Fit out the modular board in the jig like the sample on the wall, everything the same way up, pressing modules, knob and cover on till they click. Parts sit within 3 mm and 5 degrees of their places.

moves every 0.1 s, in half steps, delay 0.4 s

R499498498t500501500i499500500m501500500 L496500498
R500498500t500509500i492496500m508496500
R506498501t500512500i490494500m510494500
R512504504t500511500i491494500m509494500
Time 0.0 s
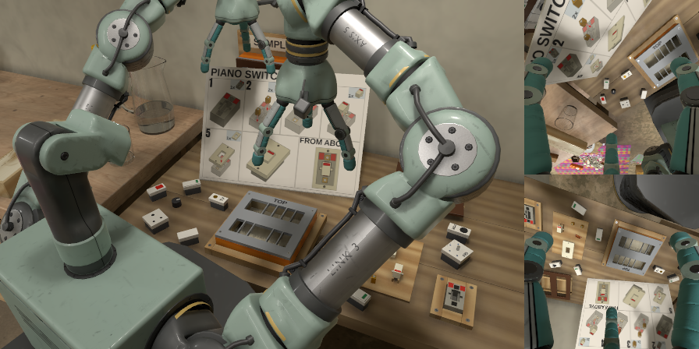C536 R515598401500600500421500561142t500418647i571541647m429541647e548569347 L486593483500600500579500439142t500582647i571459647m429459647e437567444

R520510506500498500500t500508499i491495499m509495499
R526522507500494500500t500506500i491495500m509495500
R530534510500488500500t500505500i491495500m509495500
R528550511500482500500t500506500i490494500m510494500
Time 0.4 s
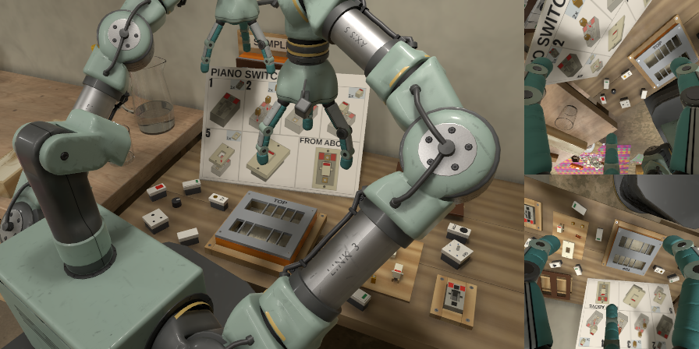C536 R516599402500600500421500561125t500429647i561535647m439535647e548569347 L486593483500600500579500439142t500582647i571459647m429459647e437567444

R525562510500476500500t500507500i490494500m510494500
R521572508502470499500t500508500i490494500m510494500
R518578506502466499500t500508500i490494500m510494500
R514582503502464499500t500508500i490494500m510494500
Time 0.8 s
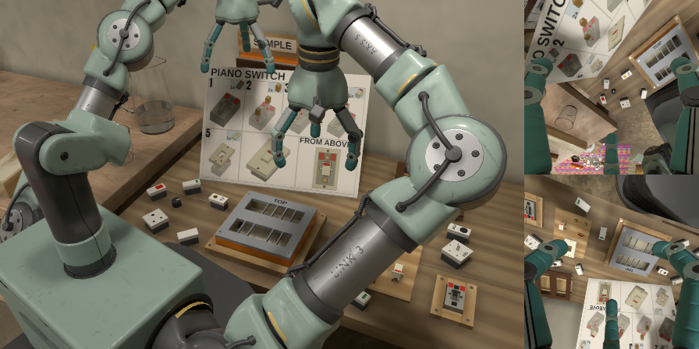C536 R520603403499600500419500558107t500436647i552530647m448530647e550571347 L486593483500600500579500439142t500582647i571459647m429459647e437567444

R511584503500464500500t500508500i490494500m510494500
R509586504500464500500t500508500i496497500m504497500
R508588502500464500500t500511500i495497500m505497500
R506588501500466500500t500512500
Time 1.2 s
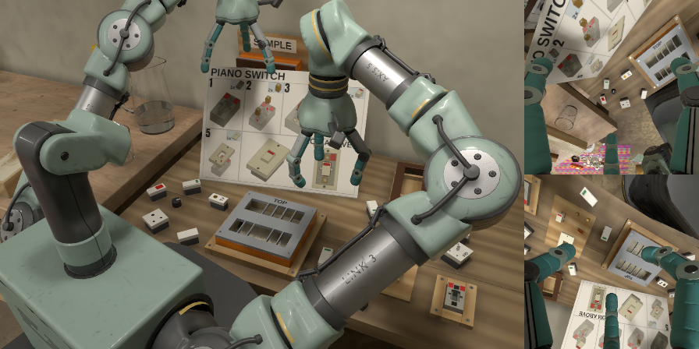C536 R524615405500600500410500544083t500445647i540523647m460523647e556579348 L486593483500600500579500439142t500582647i571459647m429459647e437567444

R506588501500464500500t500504499i493496498m507496498
R503586501500466500500t500516496i478487492m522487492
R503586501500464500500t500504499i495497499m505497499
R500582500502466499500t500515497i486492495m514492495
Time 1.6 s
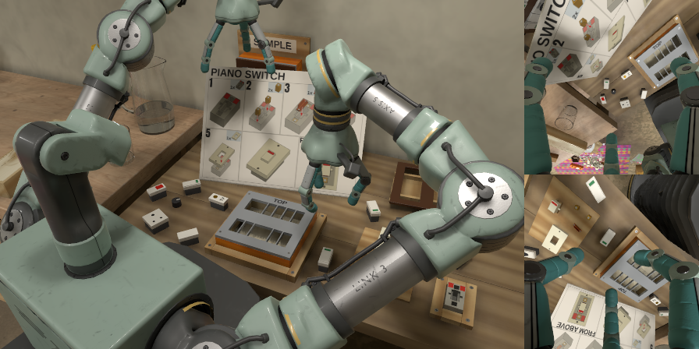C536 R526632406500600500402500522062t500458647i533519647m467519647e563591349 L486593483500600500579500439142t500582647i571459647m429459647e437567444

R500576500502468499500t500496502i512507504m488507504
R499570498502472499500
R499564498500476500500
R499558498500482500500
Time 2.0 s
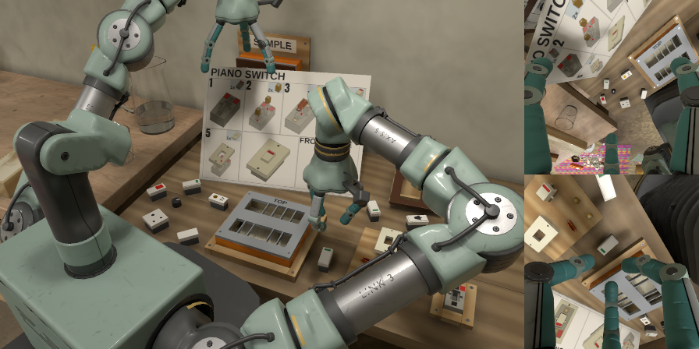C536 R527646406500600500400500502036t500469645i520511644m480511644e566599349 L486593483500600500579500439142t500582647i571459647m429459647e437567444

R497550499500488500500
R497542499
R497534499500496500500
R499526498
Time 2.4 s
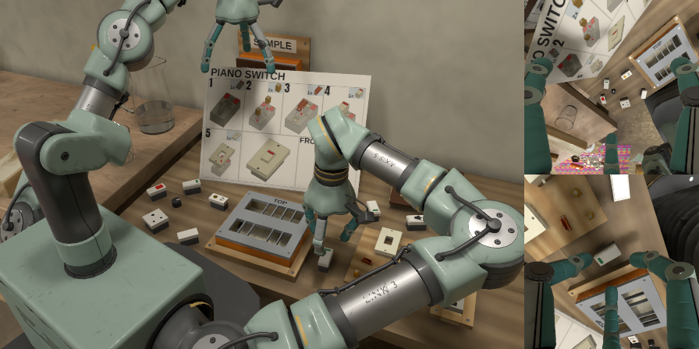C536 R527658406500600500401500487054t500465646i530517647m470517647e568606350 L486593483500600500579500439142t500582647i571459647m429459647e437567444

R499518498
hold
hold
hold
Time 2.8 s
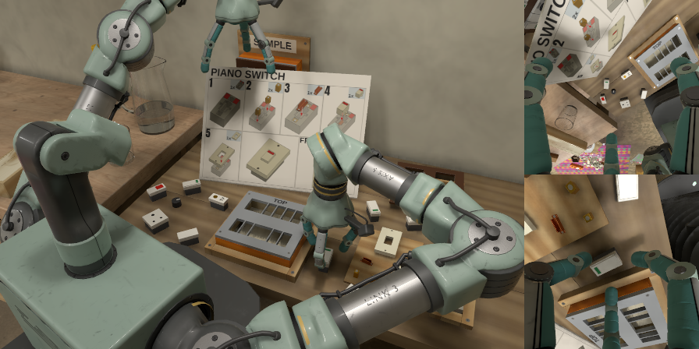C536 R527665406500600500401500484055t500465646i531518647m469518647e569610350 L486593483500600500579500439142t500582647i571459647m429459647e437567444

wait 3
R497496499
hold
hold
R497496499
hold
hold
R497508499t500505500i495498500m505498500
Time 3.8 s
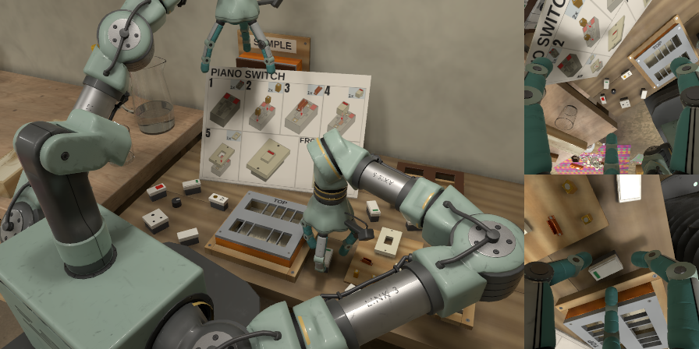C536 R527666406500600500401500484055t500465646i531518647m469518647e570611350 L486593483500600500579500439142t500582647i571459647m429459647e437567444

R497520502t500512500i489494500m511494500
R497526502t500512500i489494500m511494500
R497522502t500512500i489494500m511494500
R497514499t500503499i496497498m504497498
Rt500507498i490494496m510494496
Rt500501499i498499499m502499499
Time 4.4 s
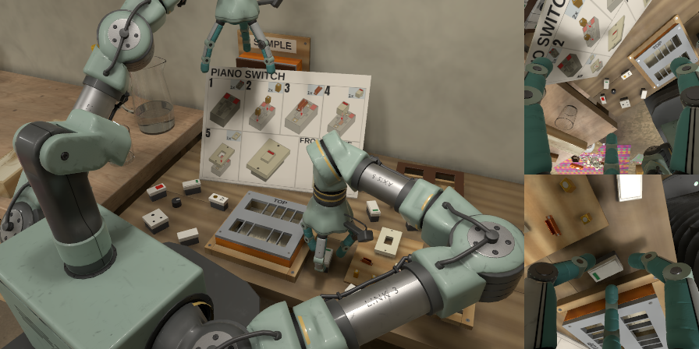C536 R527668406500600500401500484037t500474647i523513647m477513647e570613351 L486593483500600500579500439142t500582647i571459647m429459647e437567444

Rt500507498i492496497m508495497
Rt500511496i487493494m514492494
Rt500514494i483490491m517490491
hold
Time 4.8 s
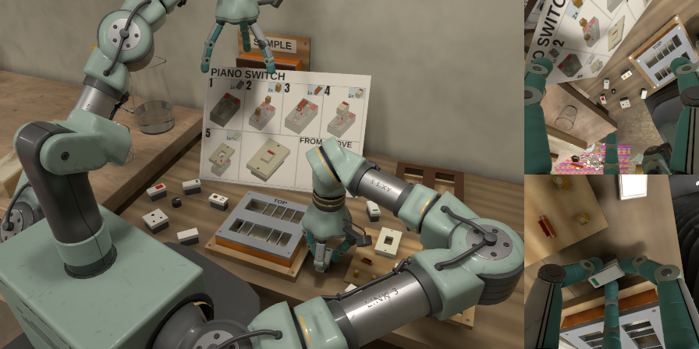C536 R527670406500600500401500483024t500480646i517510645m483510646e570614351 L486593483500600500579500439142t500582647i571459647m429459647e437567444

Ri485491492
Rm516490491
Ri485492492
R497490499
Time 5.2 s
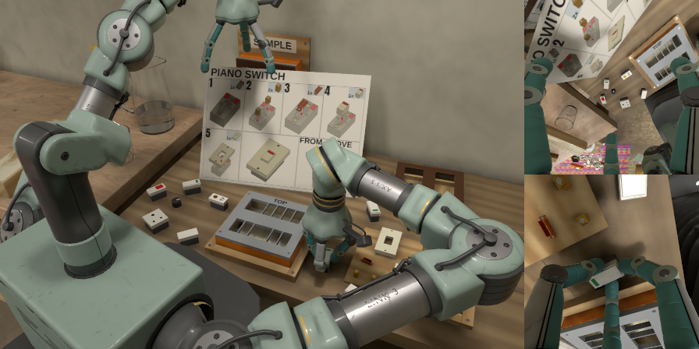C536 R527670406500600500401500484021t500481646i515509645m484510646e570614351 L486593483500600500579500439142t500582647i571459647m429459647e437567444

R497476499500498500500
R497458502502488499500
R493444507502468499500
R489438512502442499500
R483440518502420499500
R478446525502404496500 L495500496
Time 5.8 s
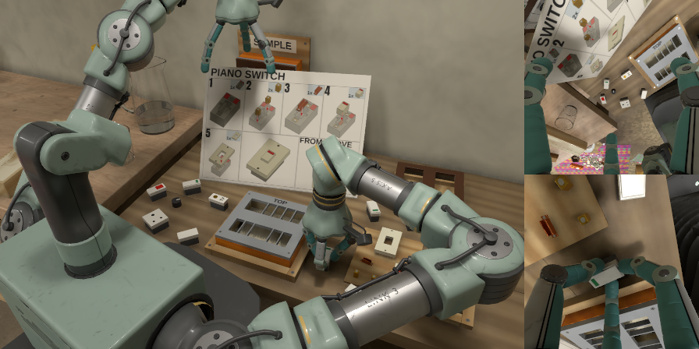C536 R527668406500600500402500482021t500481646i515509645m484510646e570612351 L486593483500600500579500439142t500582647i571459647m429459647e437567444

R474454530502396496500
R472460534502394496500
R469466538502394496500
R468470539504394495500
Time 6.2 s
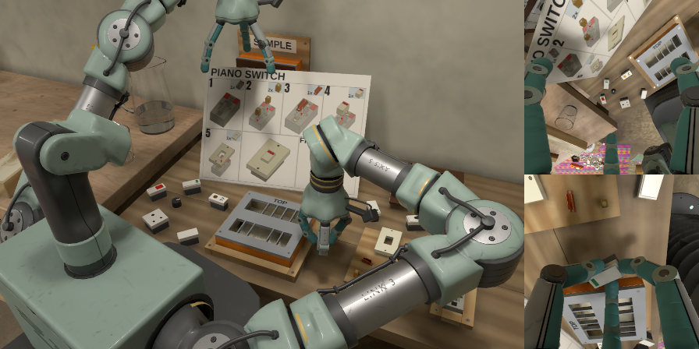C536 R525658409500600501416501446021t500481646i515509645m484510646e567605353 L486593483500600500579500439142t500582647i571459647m429459647e437567444

R465474543504392495500
R465478543503392493500
R464482544501392494500m515489491
R464486544500394493500
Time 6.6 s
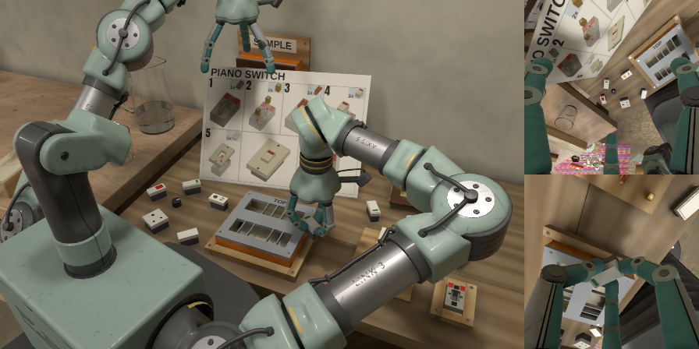C536 R520653415501600503461503408021t500481646i515509645m484510646e562598358 L486593483500600500579500439142t500582647i571459647m429459647e437567444

R464488544502394492500
R465490546502394492500
R465490546502394492500
R463492547502394492500
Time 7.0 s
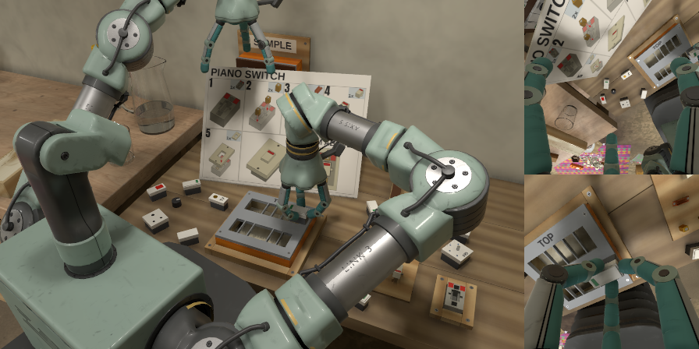C536 R515650423502600505522504403021t500481646i515509645m484509646e557593365 L486593483500600500579500439142t500582647i571459647m429459647e436567444

R463494547502394492500
R462496545501394490500
R464500544501398490500
R465506543501410490500
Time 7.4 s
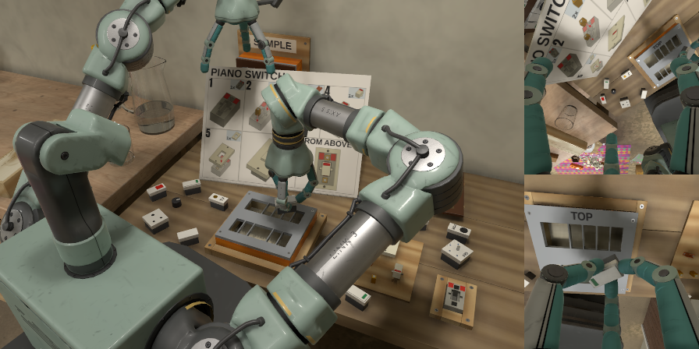C536 R510649430503600507568503427021t500481646i515509645m483509646e552591370 L486593483500600500579500439142t500582647i571459647m429459647e436567444

R468516539500428493500
R474524530500450496500
R483528518501472497500
R493524507
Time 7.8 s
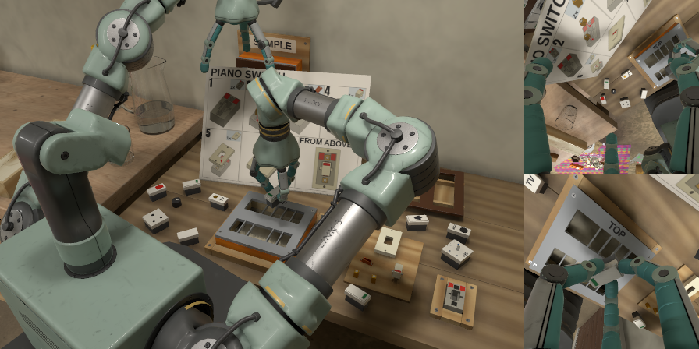C536 R504648438504600509598499478021t500481646i515509645m483509646e546589377 L486593483500600500579500439142t500582647i571459647m429459647e436567444

hold
Ri486492493m516489491
R501498497500500500500
hold
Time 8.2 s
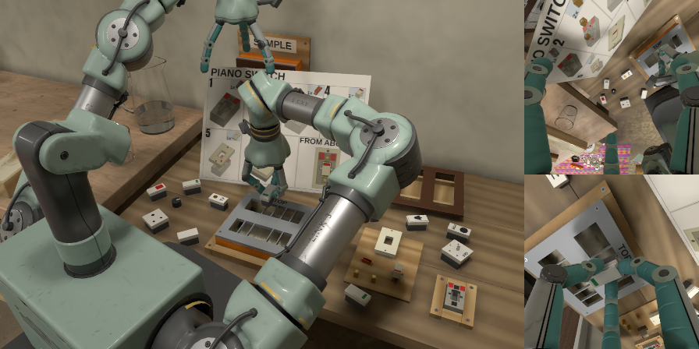C536 R500653443504599510600496506021t500481646i515509645m483509646e542590382 L486593483500600500579500439142t500582647i571459647m429459647e436567444

hold
R502504499497500502500
R502510499493498504500
R502516499
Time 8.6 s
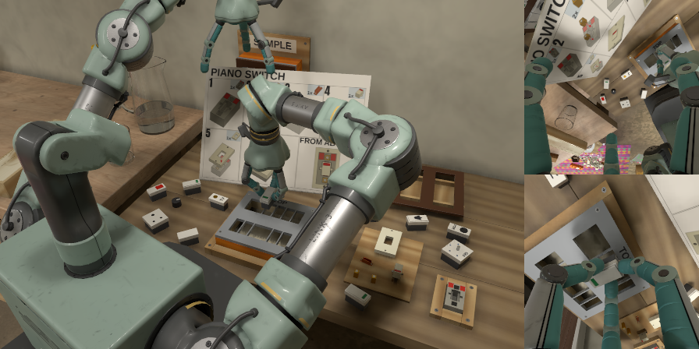C536 R500654443504599510600495507021t500481646i515509645m483509646e542591383 L486593483500600500579500439142t500582647i571459647m429459647e436567444

R499516498
R498514497
R499512494
R500512493497500499500
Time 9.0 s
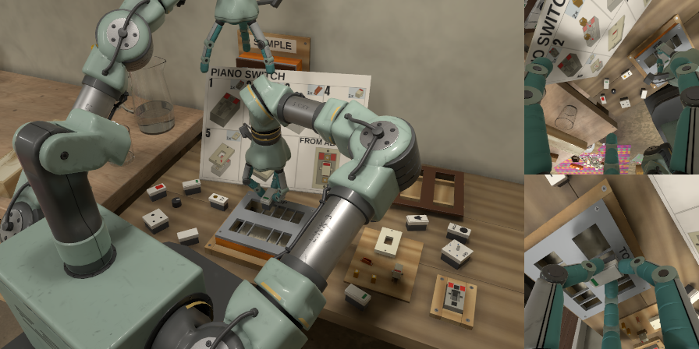C536 R500655443502600507600497508021t500481646i515509645m483509646e542593383 L486593483500600500579500439142t500582647i571459647m429459647e436567444

R500512493496500500500
R501510497490500504500
R500510500485500507500
R502508503484500508500
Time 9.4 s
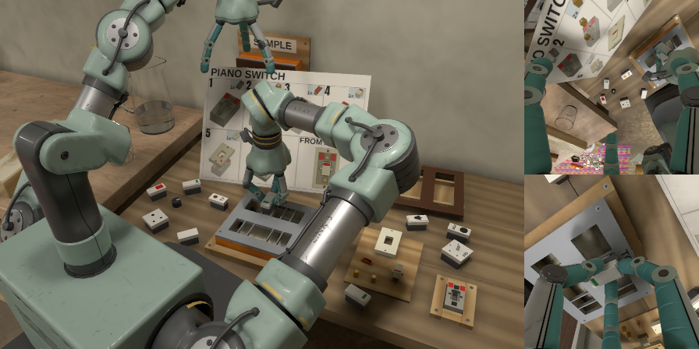C536 R500658443502600507600498508021t500481646i515509645m483509646e543594384 L486593483500600500579500439142t500582647i571459647m429459647e436567444

R502506503485500507500
R500504500
hold
hold
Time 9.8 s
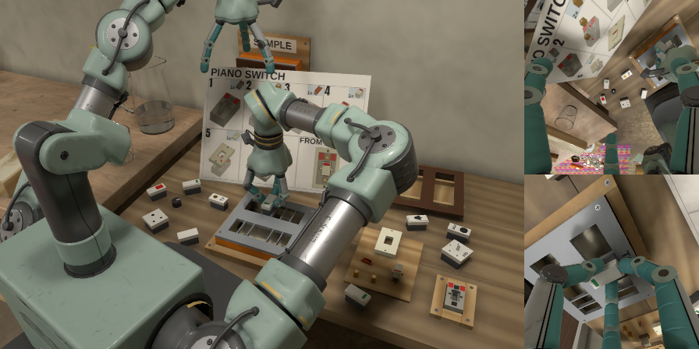C536 R500659443500600501600500508021t500481646i516509646m484510645e542595385 L486593483500600500579500439142t500582647i571459647m429459647e436567444

Rt500509496i489493494m512491494
Rt500503499i496498498m504497498
Rt500499500i501500500m499500500
Rt500498500i502501500m498501500
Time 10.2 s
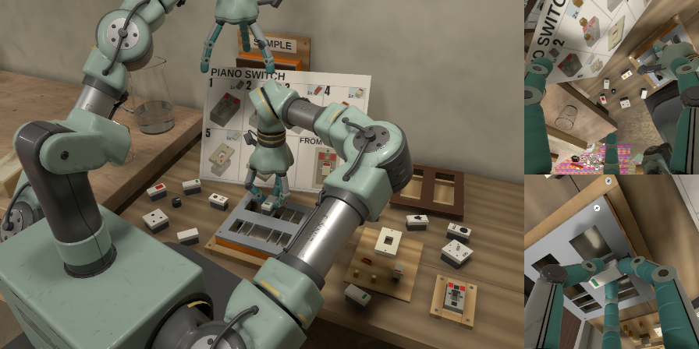C536 R500660443497600496600503508021t500481646i515509646m484509646e541596387 L486593483500600500579500439142t500582647i571459647m429459647e436567444

Rt500497500i503502500m497501500
Rt500496500i503502500m497502500
Rt500492500i507505500m493504500
Rt500494500
Ri505503501
Rm498501501
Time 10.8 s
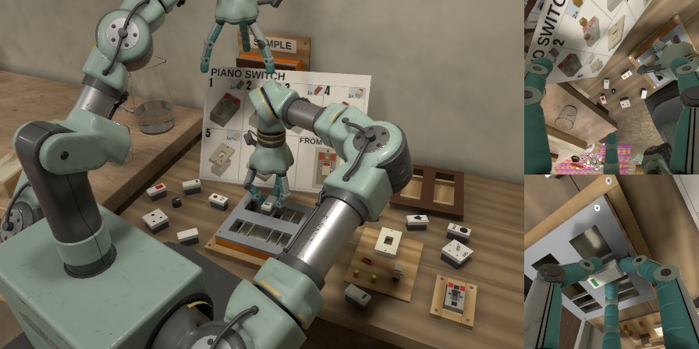C536 R500660443497600496600503508028t500477646i519511646m481511646e541596387 L486593483500600500579500439142t500582647i571459647m429459647e436567444

Rt500499501
Ri501500500
hold
hold
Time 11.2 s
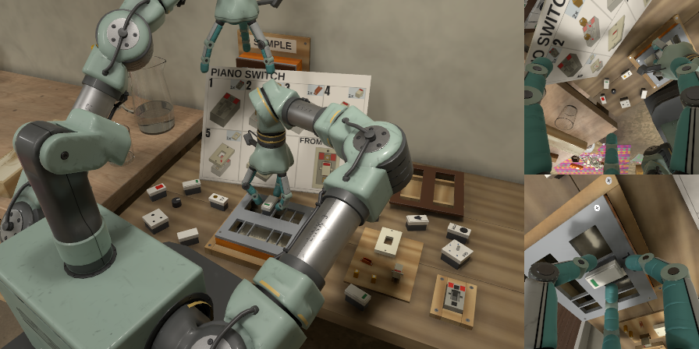C536 R500660443497600496600503508042t500471646i525515647m475515646e541596387 L486593483500600500579500439142t500582647i571459647m429459647e436567444

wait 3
R501498497
hold
hold
R497478492t500506500i496498500m505497500
R494460487
R492458484505500497500t500506500i496498500m505497500
R489474483507500496500t500506500i495497500m505497500
R493490488506500494500t500506500m505497500
Rt500506500i496497500m505497500
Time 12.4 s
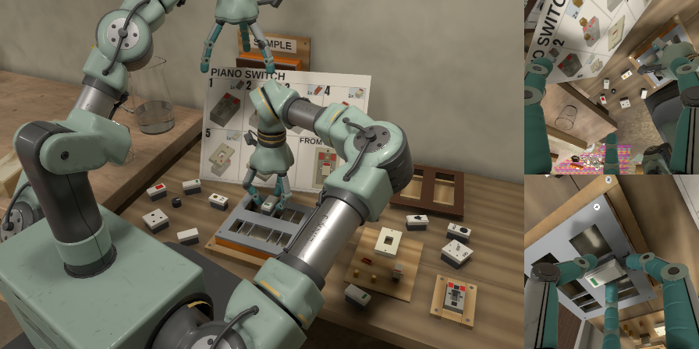C536 R501659443497600496600503508039t500473647i524514647m476514647e541596387 L486593483500600500579500439142t500582647i571459647m429459647e436567444

R499500498t500506500i495497500m505497500
R499502498t500506500i495497500m505497500
R499502498t500506500i495498500m505497500
R499502498t500506500i495497500m505497500
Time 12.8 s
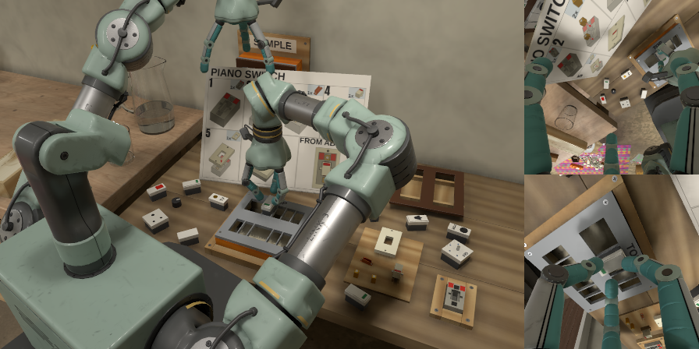C536 R499655441500600499600500508025t500481647i519511647m482510647e541592384 L486593483500600500579500439142t500582647i571459647m429459647e436567444

Rt500506500i495497500m505497500
R501502497t500506500i495497500m506497500
R501506497t500506499i495497499m506497499
R500514496i495497499m505497499
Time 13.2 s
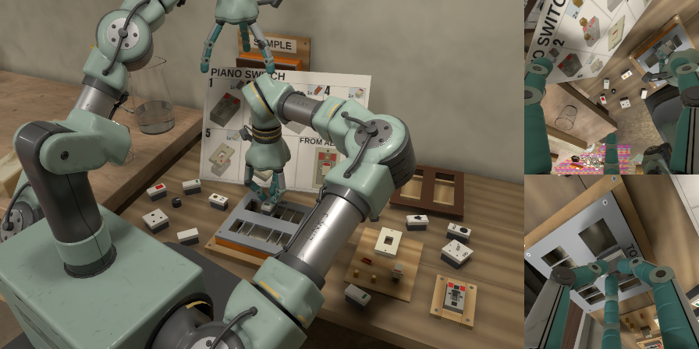C536 R499655441500600499600500508011t500489647i513508647m488507647e541592385 L486593483500600500579500439142t500582647i571459647m429459647e436567444

R498520497i495497500m504497499
R498524497i495497500
R499526498t500511494i488493492m513492491
R501528497t500521487i476487481m525485480
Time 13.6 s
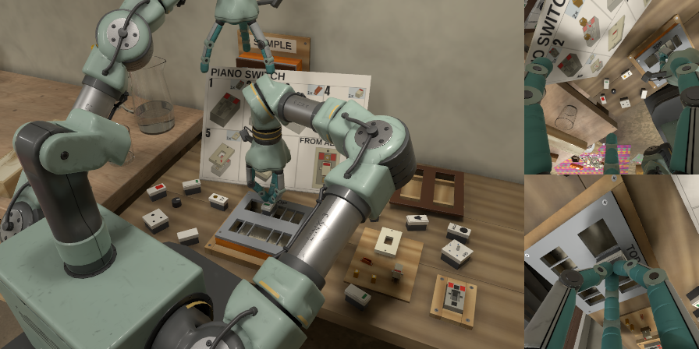C536 R499656441500600499600500508000t500494647i508505647m493505647e541593385 L486593483500600500579500439142t500582647i571459647m429459647e436567444

R501534497500500500500t500528480i469482470m533481469
R501536497t500527481i470482472m532481471
R501530497
Rt500526482
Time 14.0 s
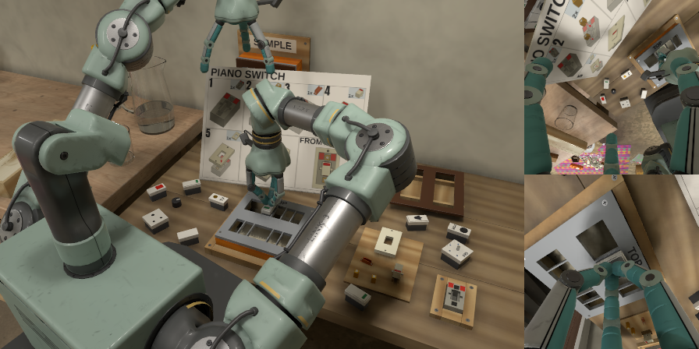C536 R499659441500600500600500508000t500495647i506504647m495504647e541595385 L486593483500600500579500439142t500582647i571459647m429459647e437567444

hold
hold
hold
R502516499t500525483i471483474m530481473
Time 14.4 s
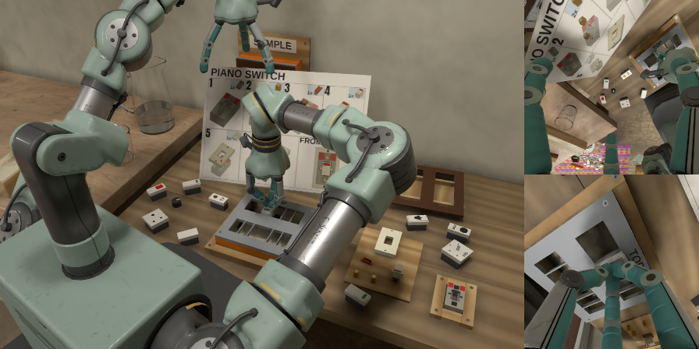C536 R499660441500600501600500508000t500496646i506504646m495504646e542596385 L485593482500600500579500439142t500582647i571459647m429459647e437567444

R504500495t500513490i482489484m519487484
R512476485499502498500t500488499i506503497m494502497
R522454467500508500500t500474500i523513500m476513500
R542444436500522500500t500477501i524515502m474514501
R563456404500536500500t500478502
R580476382500548500500i510506501m489506501
